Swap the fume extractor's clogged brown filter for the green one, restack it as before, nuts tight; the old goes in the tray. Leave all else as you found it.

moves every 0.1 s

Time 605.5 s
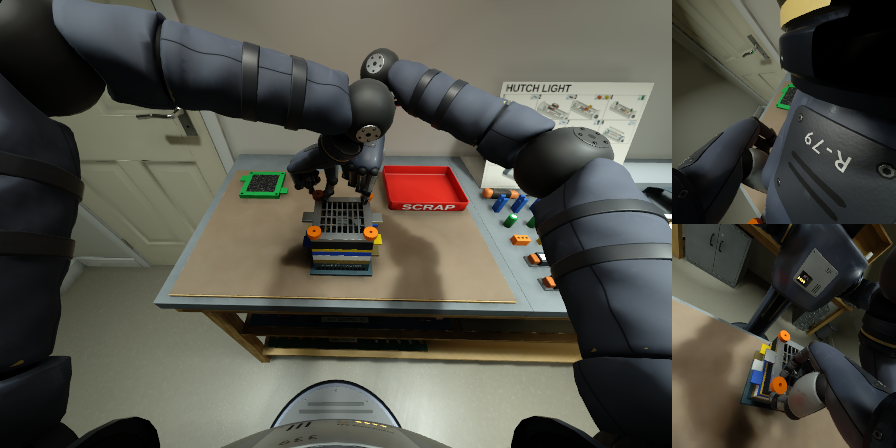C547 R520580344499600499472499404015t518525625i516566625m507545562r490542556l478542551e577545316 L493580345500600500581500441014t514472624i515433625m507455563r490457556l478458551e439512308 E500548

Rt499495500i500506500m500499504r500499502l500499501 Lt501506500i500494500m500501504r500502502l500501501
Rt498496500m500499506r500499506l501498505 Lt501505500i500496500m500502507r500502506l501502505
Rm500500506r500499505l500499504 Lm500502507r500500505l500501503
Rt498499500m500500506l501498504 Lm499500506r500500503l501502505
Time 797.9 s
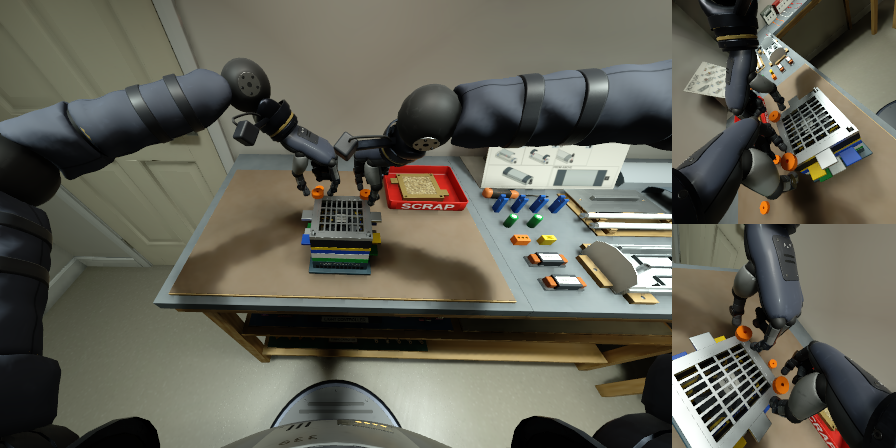C547 R519580345501600500459500591022t515521624i515573626m506543574r490541565l479539559e603520296 L493580346499600500400499492021t515478624i515428625m507456574r490460566l478461560e404540307 E500548

R500499501500458501500 L500500499500458499500
R500500501500459501500 L500499500500459499500e492472486
R500500501500460501500e510534506 L500500500500459499500
R501500501500460500500e505540511 L500500500500459500500
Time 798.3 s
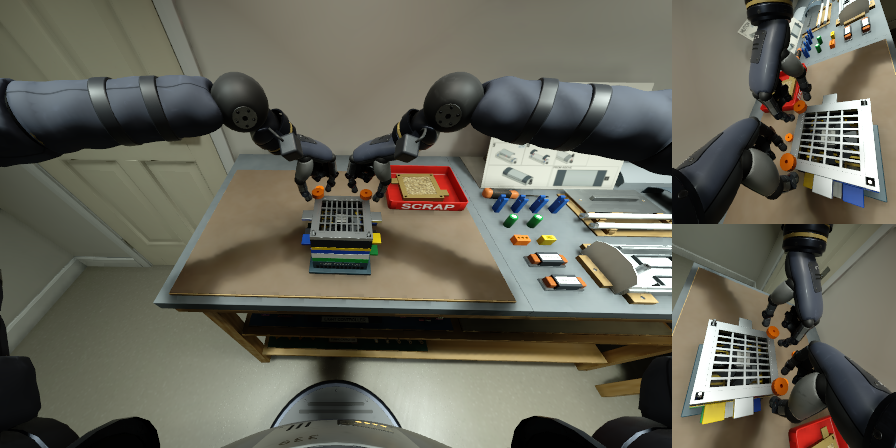C547 R519580345500600500414500551022t515521624i515573626m506543574r490540566l479539559e611531296 L493581346500600500424500436021t515478624i515428625m507456574r490460566l478461560e400529301 E500548

R502501500500458500500 L501500500500459500500
R500501500500456500500 L500500500500457500500e520480504
R499501500500454500500 L500500500500454500500
R499500500500450500500 L500499500500449500500
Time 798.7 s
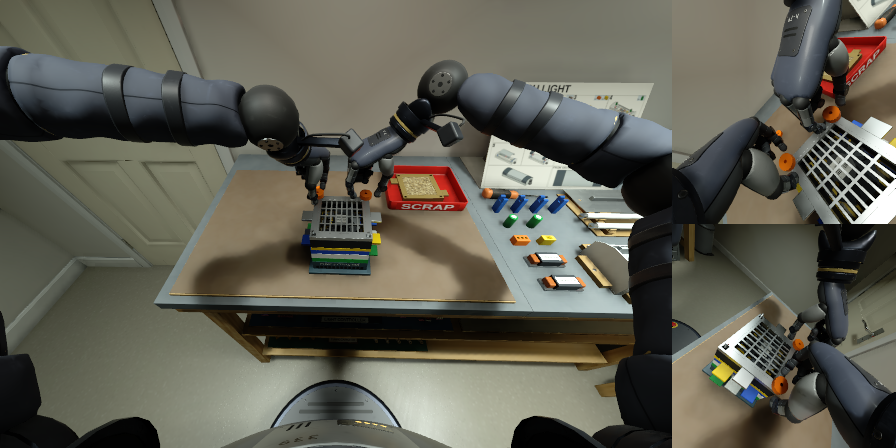C547 R519581345500600499401500485022t515521624i515573626m506543574r490540566l479539559e605543303 L493581346500600500480500402021t515478624i515428625m507456574r490460566l478461560e408519302 E500548

R500501500501446500500e461510525 L500500500500446500500e548479511
R500501500501445500500 L501500501500445500500
R500500500500445500500t500507500i500492500 L500500500499444500500t500493500i500507500e553490510
R499500500500445499500t500502500i500497500e449496517 L500500499499444500500t500496500i500505500
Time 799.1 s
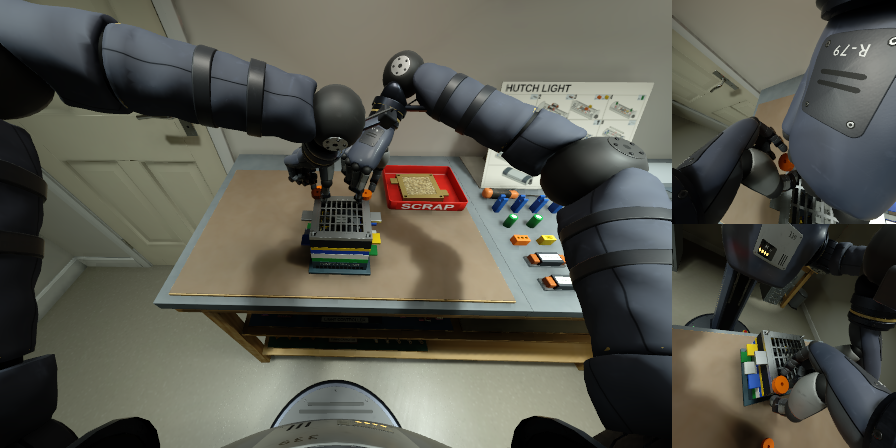C547 R519581345499600499444499417017t515524624i515569626m506543574r490540566l479539559e587547313 L493580346501600500559500419016t515475624i515431625m507456574r490460566l478461560e429512306 E500548

R499500500501456499500t501506499i501493499m500500499r500500499l500500499e460491511 L500500499499455501500t500495499i500505499m500500499r500500499l500499499
R499500500501478499500t500504500i500494500m500501500r500500501l500500501 L501500498499477501500t500497500i500505500m500500501r499500500l501500500
R500500500500494499500t500503500i499495500r500500501l500500501 Li500504500r499500500
Rt500498501i499500500m500500501 L501500499i500498500r500500501
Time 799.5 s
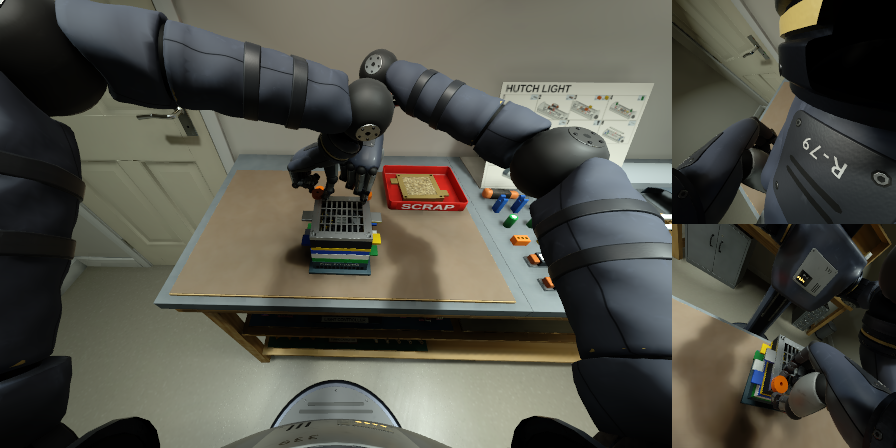C547 R519581345500600499472499404012t515527624i515565626m506544574r490540566l479539560e576545316 L493581346500600500581500441012t515472624i515434626m507456574r490460566l479461560e440512308 E500548

Rt501502499i501496498m500499500r500500499l500500499 Lt500497501
R500500500501510499500t501507498i502492497m500500497r500500497l501500497 L500501500500511500500
R501500500501532499500t501510497i502489497m500500497e528499493 L500500500500532500500t499500500i500501500r500500499
R501499500500549500500m500500497r500500497l501501497 L500499500500548500500t500496498i500505499m500500499l500500499
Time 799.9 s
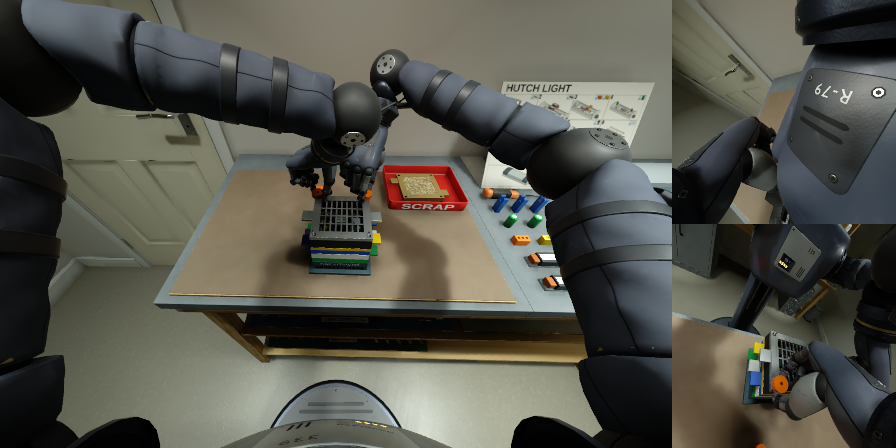C547 R519581345501600500444500417010t514529624i516564625m506544572r490540564l479539557e581545315 L493581346500600500558500419012t516471625i515433625m507456575r490460566l479461560e435512307 E500548

R501499500500555501500m500500497r500500497e551498480 L499500499500554500500t500492497i501509498m500500497r500500497l500500497e450506490
R501499500500556501500m500500497r500500497l500500498 L499500499500555500500t500489497i501510498r500500497l501500497
R501499500500556500500t504509498m500500497r500500497l500500498e546490474 L499499499500555500500m500500497r500500497e448518489
R500499500500553500500m500500497l500500498 L498500500500553499500t498489497m500500497r500500497l501499497
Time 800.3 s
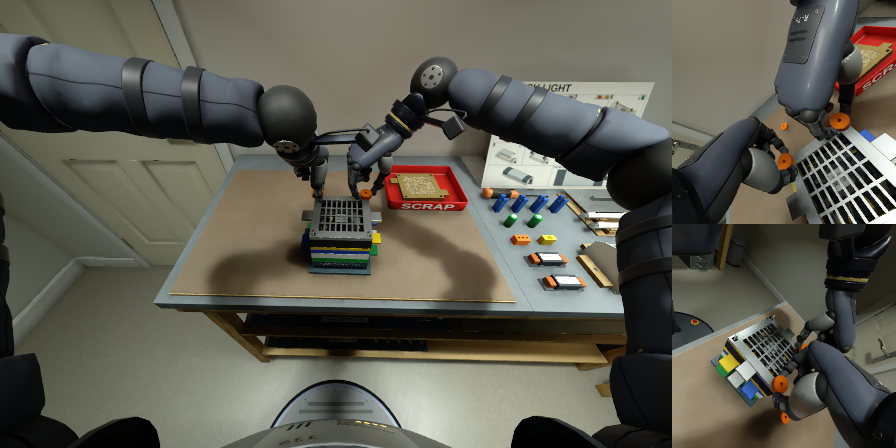C547 R519581345501600499401501486010t514528623i516564625m506544568r490540560l479540554e602543306 L494581346499600499480499402009t517470624i515436625m507456571r490460563l479461557e413517303 E500548

R500499499501549501500m500500497r500501497l500501498e529479475 L498500501500549499500m500500497r500500497e462523491
R500499499501546501500e520472477 L499500501500545499500m500500497r500500497l500500498
R500499499500543501500m500500497r500501498l500501498 L499499502501542499500m500500497r500500497l500500498
R500499499500540501500e503470486 L499499502501541499500
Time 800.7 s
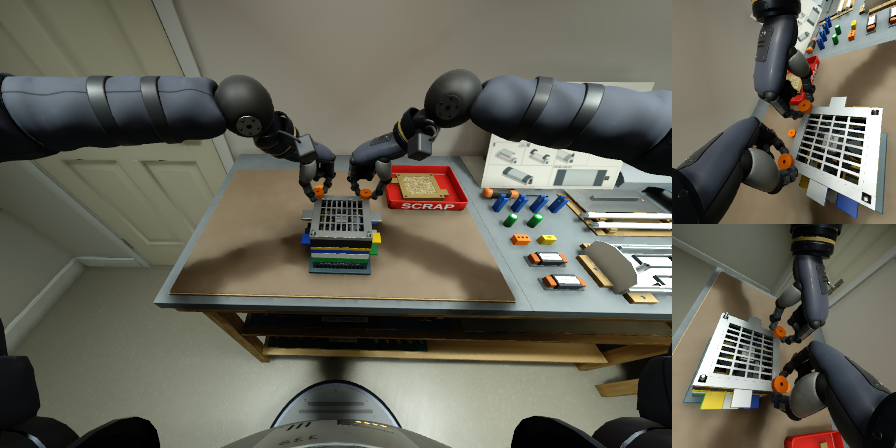C547 R520581345500600500414500550011t514528624i516564625m506544564r490541557l478541552e610532297 L493581345499600500424499436009t518471624i515436625m507456567r490460559l479461553e401527301 E500548

R499499499500539501500 L499500503500540499500m500500497r500499498l500499498e494529507
R499499498500540500500t504509498m500501499r500501499l500501499 L500500503500540499500
R499499499500541500500e484479502 L500500502500541499500m500500497r500499498
R499500499500544500500e480492511 L500500502500543500500
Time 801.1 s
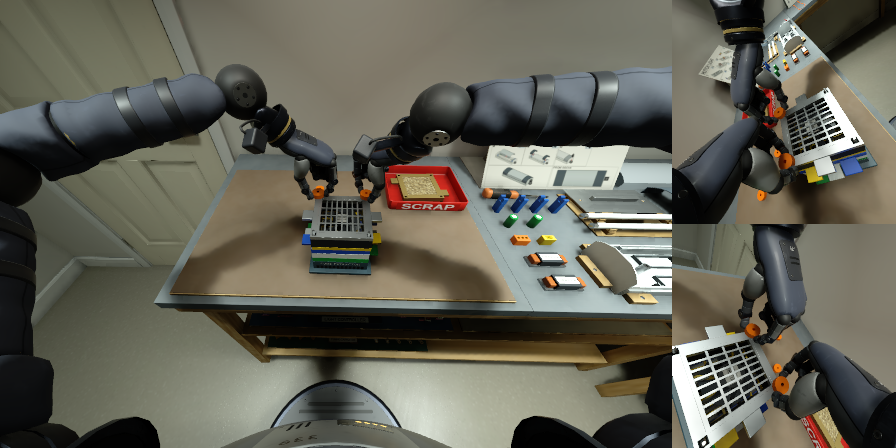C547 R520581345500600499458501591010t515529624i516564625m506545563r490542556l478542551e606521295 L493581346499600500400499491009t519470624i515436625m507456564r490459557l479460552e401539305 E500548

R499500500501549500500 L501500503500549500500t496488497m500499498r499499499l500499499
R499500500501553500500 L501500503499554500500
R499500500500555500500 L501500502499555499500e548510524
R499500500500556500500e446481514 L502500502500555499500t495489497r500498499
